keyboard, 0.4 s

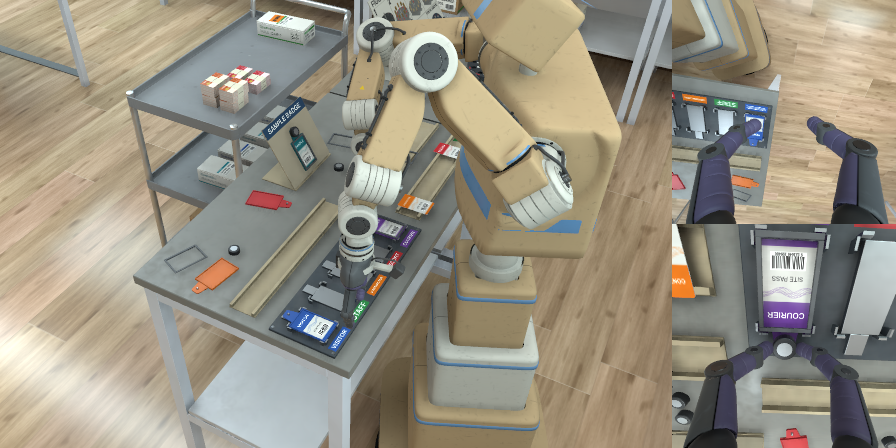R 67 1172 1361, 0 100 0, -48 0 -88, 24, tips 0 -20 145, 0 21 146. L 33 979 870, 0 100 0, -29 0 -96, 53, tips 0 35 146, 0 -35 147. Base. Camera 1204, 0 66 75, 100 0 0

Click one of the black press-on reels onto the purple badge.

R> f9 x17 thumb 0 22 -13 index 0 -30 -22 L> x1
